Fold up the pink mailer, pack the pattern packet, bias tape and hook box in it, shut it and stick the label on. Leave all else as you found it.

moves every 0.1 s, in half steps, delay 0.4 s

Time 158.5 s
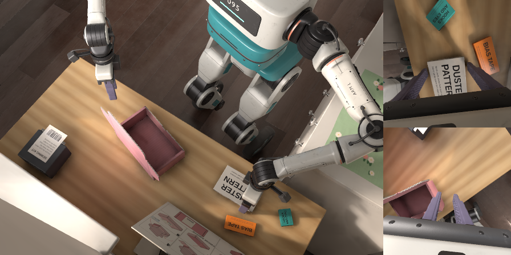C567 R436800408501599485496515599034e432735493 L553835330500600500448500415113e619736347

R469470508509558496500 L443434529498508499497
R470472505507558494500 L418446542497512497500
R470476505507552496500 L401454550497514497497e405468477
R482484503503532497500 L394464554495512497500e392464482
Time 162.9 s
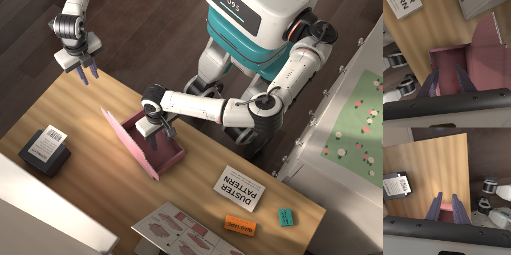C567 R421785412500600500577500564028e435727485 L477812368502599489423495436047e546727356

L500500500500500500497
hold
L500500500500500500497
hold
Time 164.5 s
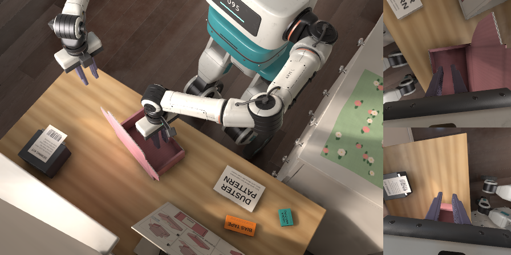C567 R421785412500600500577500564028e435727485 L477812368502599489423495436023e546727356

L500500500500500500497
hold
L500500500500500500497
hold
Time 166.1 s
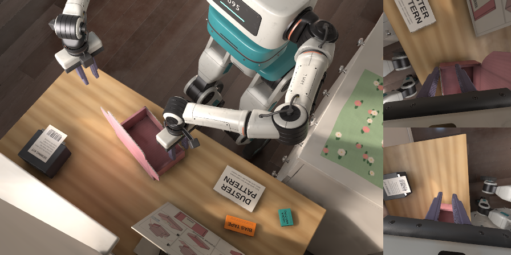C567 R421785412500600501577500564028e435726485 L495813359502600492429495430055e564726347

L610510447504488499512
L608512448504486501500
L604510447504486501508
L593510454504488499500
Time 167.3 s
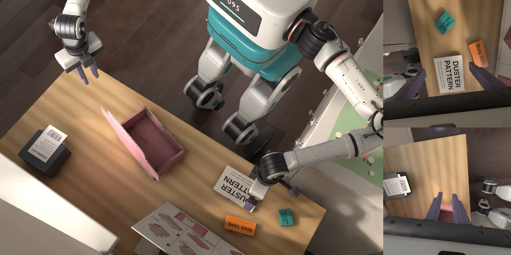C567 R421785412500600501577500564028e435727485 L555819330500600500449500414122e625735350

L489572499500502500497e472508487
L496558499e479512491
L500530500e493504498
L500508500498500500497
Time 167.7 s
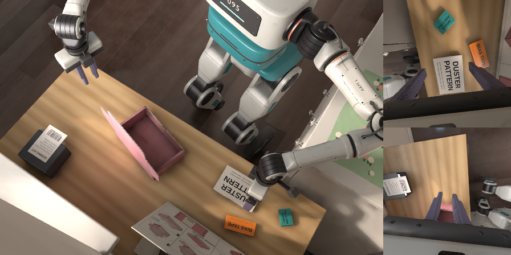C567 R421784412500600501577500564028e435727485 L554823330500600500448500415119e624735349

hold
L500500500500500500497
L500500500
L500500500500500500497
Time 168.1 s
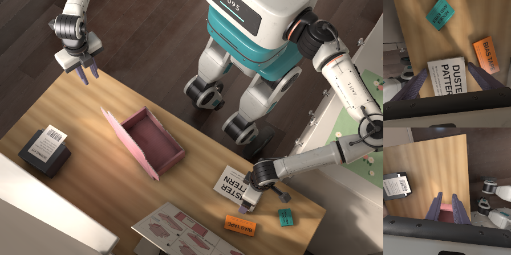C567 R421785412500600501577500564028e435727485 L553835330500600500447501415116e619736347

hold
L500500500500500500497
hold
L500500500500500500497
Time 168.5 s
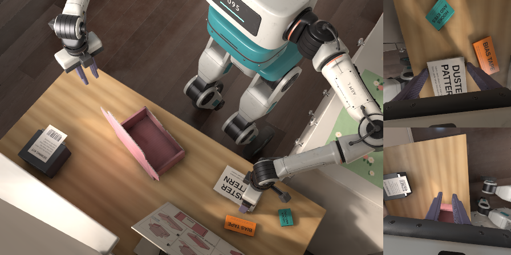C567 R421785412500600501577500564028e435727485 L553835329500600500447500415110e619736347

hold
L500500500500500500497
hold
L500500500500500500497
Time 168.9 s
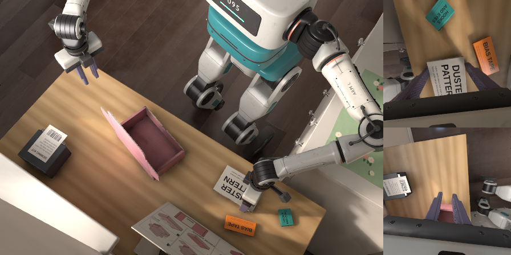C567 R421785412500600501577500564028e435727485 L553835329500600500447500415104e619736347

hold
L500494500500500500497
L497468503
L489440505
L469428516498504500500
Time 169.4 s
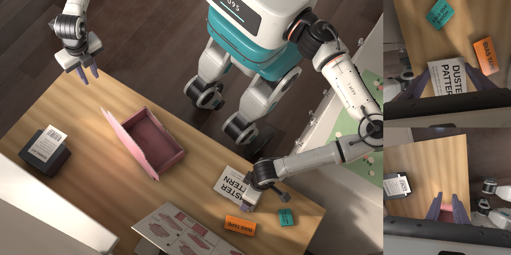C567 R421785412500600501577500564028e435727485 L553835329500600500447500415099e619736347

L445434528498508499500
L418444542498512499500
L401454550498512499500e408466478
L394464554497512497500e392464482
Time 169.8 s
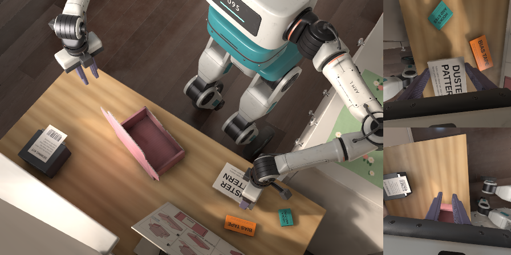C567 R421785412500600501577500564028e435727485 L551826330500600499447500415098e620735347

L390470555496512499500e386472490
L389478557496512499500e386482498
L391482557498512499500e385484509
L389488557498512500500e383488519
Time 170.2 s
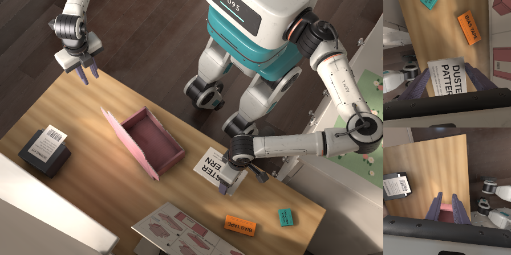C567 R421784412500600501577500564028e435726485 L532814340501600497440498420098e607729344

R500500500 L388492555496514501500e385496527
L392500554496514501500e386500537
L396508553496514501500e395508543
L412512545496512501500
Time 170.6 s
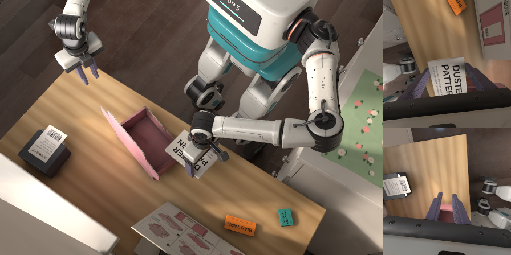C567 R421785412500600501577500564028e435726485 L508810352503600494433498426098e581724343

L432512534496510501500
L461508518
hold
hold
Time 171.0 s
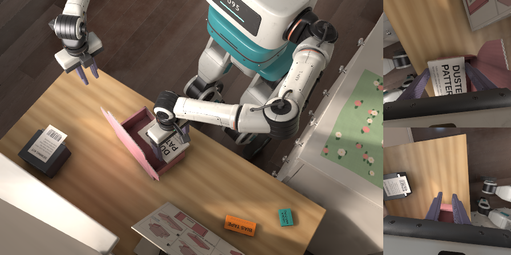C567 R421785412500600501577500564028e435727485 L484811364503600491425496433098e555724351

hold
hold
L500498500500500502500
L495514495
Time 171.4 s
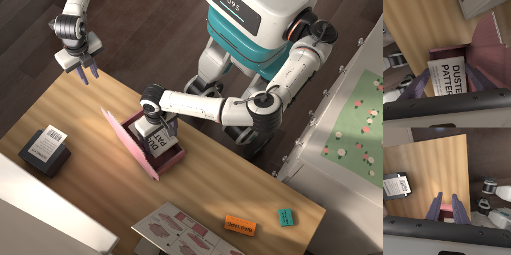C567 R421785412500600501577500564028e435727485 L477812368503599489423495436098e546726356

L484540487
L484562486
L487566491
L495560495
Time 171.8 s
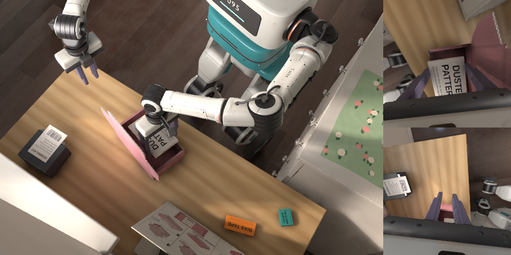C567 R421785412500600501577500564028e435727485 L477812367502599489423494436098e546726356

L497548497
L498532499
hold
L500506500500500500506
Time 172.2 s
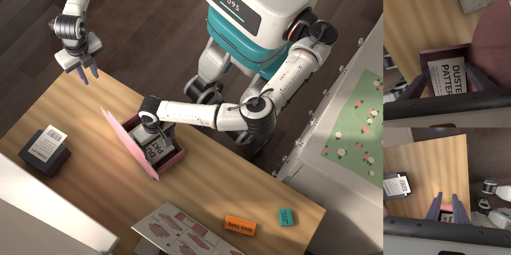C567 R421785412500600501577500564028e435727485 L474825365502599490423495436098e543733358

hold
hold
hold
L500486502
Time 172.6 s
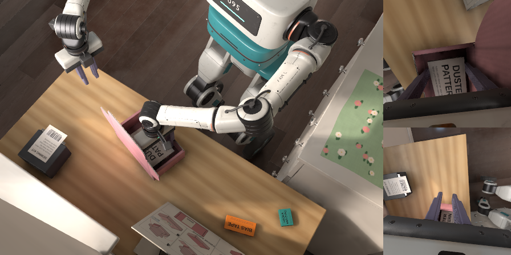C567 R421785412500600501577500564028e435726485 L474830365502599490423495436098e542738358

L503450503
L509426504
L520430505
L532452494500496500497
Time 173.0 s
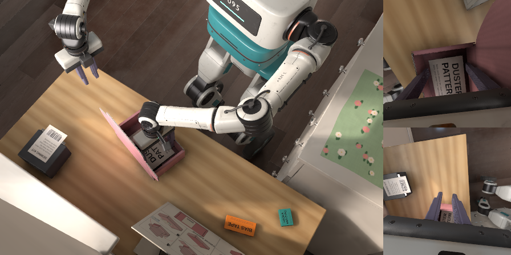C567 R421785412500600501577500564028e435727485 L474830365503599490423496436104e542738359

L541478473502490500500
L556498451504484499500e554486470
L568504435504480501500e569492464
L576506427504478501497e581498463
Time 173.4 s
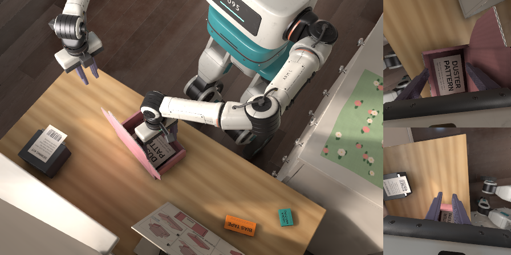C567 R421785412500600501577500564028e435727485 L477816365502599489424495436104e545730356

L581506422502478501500
L583506419502480501497
L583508419504480499500
L583508421504480499497
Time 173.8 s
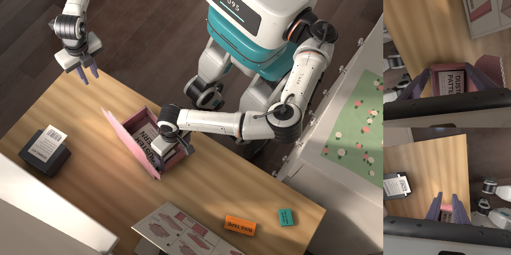C567 R421785412500600501577500564028e435727485 L490815354502600492433496426098e558727349

L583506421502480501500
L583506421502480501497
L583506421502480501500
L581508422502480501497e558504502
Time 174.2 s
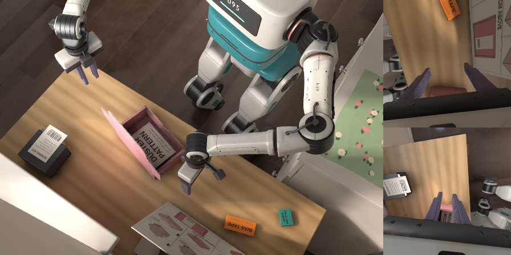C567 R421785412500600501577500564028e435727485 L509817336502600495445497416092e577728343

L578506424502480501500
L570504433502480501497
L558504446502482501500
L538502462500488500497
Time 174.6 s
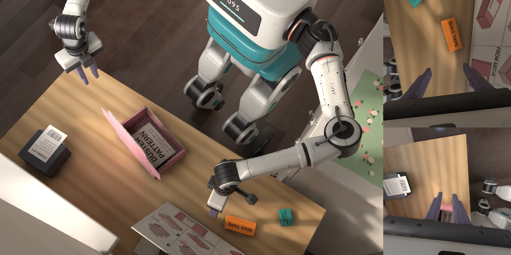C567 R421785412500600501577500564028e435727485 L527818319501600498459499409086e594731342

L514500484
L501500498500498500497
L500500500500500500500
L500500500500500500497
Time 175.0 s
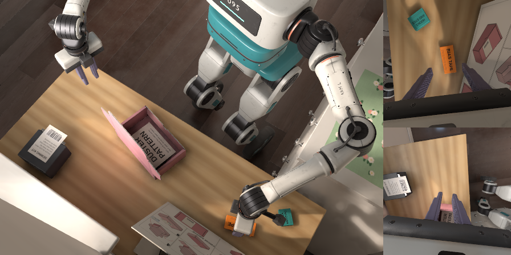C567 R421785412500600501577500564028e435726485 L542819305500600500472500404080e604732343

hold
L500500500500500500497
hold
L498520500498500500497
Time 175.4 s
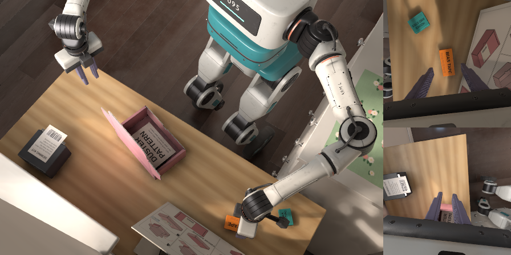C567 R421785412500600501577500564028e435726485 L543819304500600500473500404074e604733343

L496556499498502500500
L498574499500502498497
L500566498
L498542500
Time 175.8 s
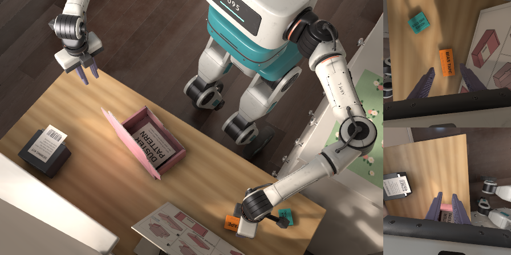C567 R421785412500600501577500564028e435726485 L543820304500600500473500404068e604733343

L500518500
L500504500500500502497
hold
L500498500500500500497
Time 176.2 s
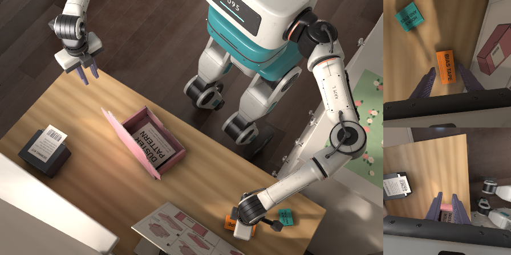C567 R421785412500600501577500564028e435726485 L542834304501600500473500404065e601738342

hold
L500500500500500500497
hold
L500500500500500500497
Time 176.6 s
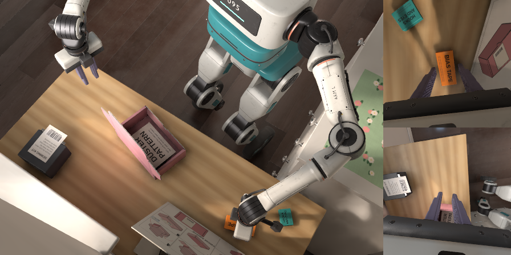C567 R421785412500600501577500564028e435726485 L542835304500600500472500404059e600739342

hold
L500500500500500500497
hold
L500500500500500500497
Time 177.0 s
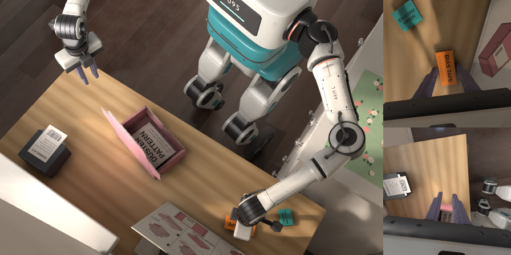C567 R421785412500600501577500564028e435726485 L542835304500600500472500404053e600739342

hold
L500500500500500500497
hold
L500500500500500500497
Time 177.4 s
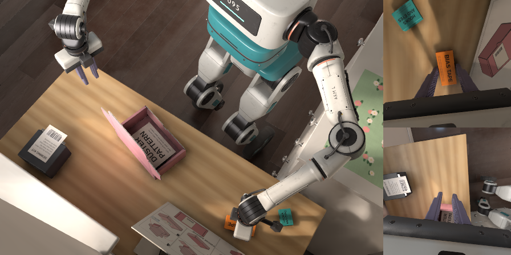C567 R421785412500600501577500564028e435726485 L542835304500600500472500404047e600739342

hold
L498484500
L497456503500500500497
L490438517500504500500e513472503
L478442536500510500500e507468502
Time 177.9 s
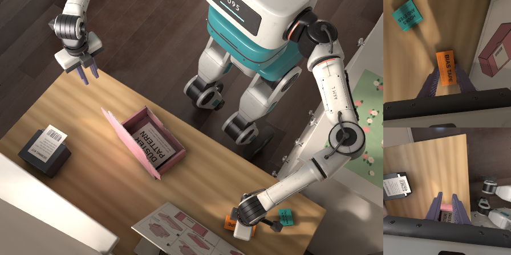C567 R421785412500600501577500564028e435726485 L542835304500600500472500404044e600739342

L461454559500514500500
L446464580500518500500
L436472591500522500500
L429476592502522500500
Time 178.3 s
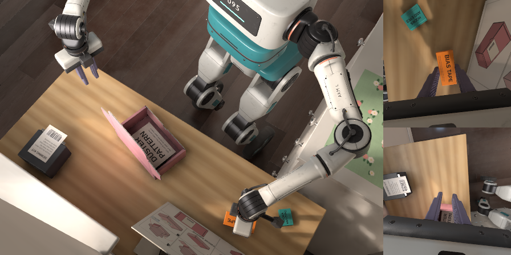C567 R421785412500600501577500564028e435727485 L540825307500600500470500405044e602735342

L424480592502520500500
L420482591502518500500e428484500
L419484589500518500500e420484504
L417486587500520500500e416486509
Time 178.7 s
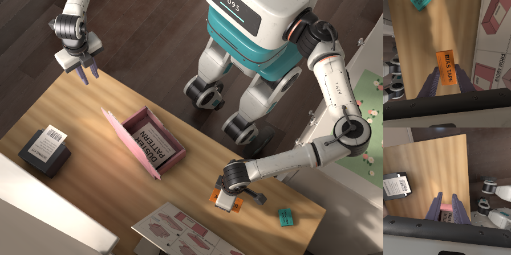C567 R421785412500600501577500564028e435727485 L526817327500600499455499411044e597730342

L415490586502520500500e411492514
L412490582502520501500e408494521
L411492578500520502500
L411496572500520502500
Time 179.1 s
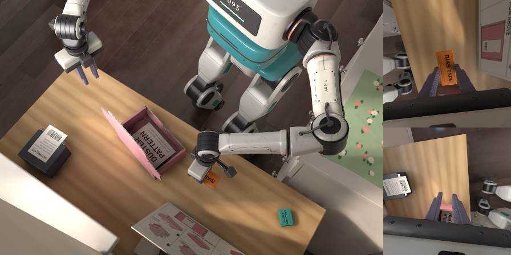C567 R421785412500600501577500564028e435726485 L510814344500600499444499417044e585727342

L419500562500520502500
L432502550500518500500
L453500533500512500500
L479500516500504502500
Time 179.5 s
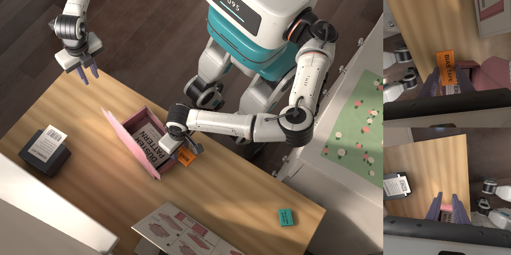C567 R421785412500600501577500564028e435727485 L490812362500600500432500427044e564726347

hold
hold
hold
hold
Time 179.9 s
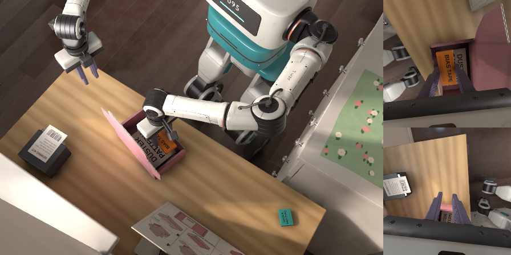C567 R421785412500600501577500564028e435727485 L477812372501600500424501435044e548728354

L497528495
L492558492
L492570494
L495564495
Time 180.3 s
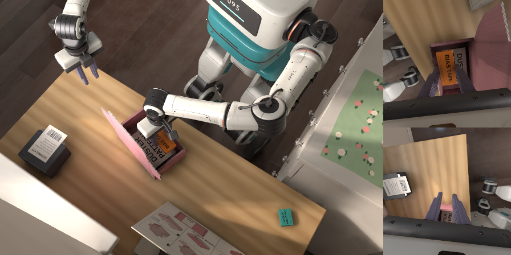C567 R421785412500600501577500564028e435727485 L477812372500600500424500435044e549728354

L498552499
L500540500
L500522500
L500506498500500500511
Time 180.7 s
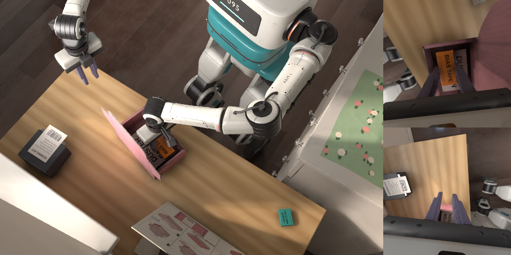C567 R421785412500600501577500564028e435727485 L476824370500600500424500435044e546734355

hold
hold
hold
hold
